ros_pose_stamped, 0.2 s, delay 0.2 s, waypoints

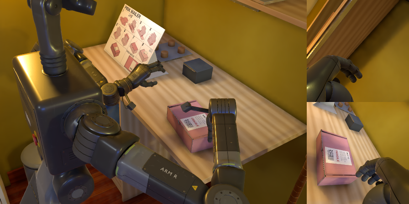R 435 -173 1092, 10 10 -99, 68 72 14, 70, tips 15 4 124, 22 89 125, 4 89 125, -13 89 122, -27 88 110. L 448 192 1102, 91 15 -38, -40 10 -91, 50, tips 15 -14 124, 23 -79 125, 6 -79 125, -10 -41 66, -21 -39 59. Base. Camera -185 -773 1797, 44 69 -58, 86 -51 4
right_pose: {position: {x: 0.4353, y: -0.1729, z: 1.0923}, orientation: {x: 0.370, y: 0.926, z: 0.065, w: 0.027}}
right_gripper: {position: 0.0703}
right_thumb: {thumb_x: 0.0149, thumb_y: 0.0042, thumb_z: 0.1243}
right_index: {index_x: 0.0215, index_y: 0.0895, index_z: 0.1253}
right_middle: {middle_x: 0.0038, middle_y: 0.0895, middle_z: 0.1253}
right_ring: {ring_x: -0.0129, ring_y: 0.0893, ring_z: 0.1215}
right_little: {little_x: -0.0268, little_y: 0.0877, little_z: 0.1096}
left_pose: {position: {x: 0.4476, y: 0.1919, z: 1.1024}, orientation: {x: -0.589, y: 0.587, z: -0.324, w: 0.452}}
left_gripper: {position: 0.0501}
left_thumb: {thumb_x: 0.0151, thumb_y: -0.0144, thumb_z: 0.1244}
left_index: {index_x: 0.0234, index_y: -0.0794, index_z: 0.1254}
left_middle: {middle_x: 0.0065, middle_y: -0.0794, middle_z: 0.1255}
left_ring: {ring_x: -0.0100, ring_y: -0.0406, ring_z: 0.0660}
left_little: {little_x: -0.0212, little_y: -0.0394, little_z: 0.0592}
base: {forward: 0.0000, left: 0.0000, turn_left: 0.000}

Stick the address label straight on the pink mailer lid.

finished: true
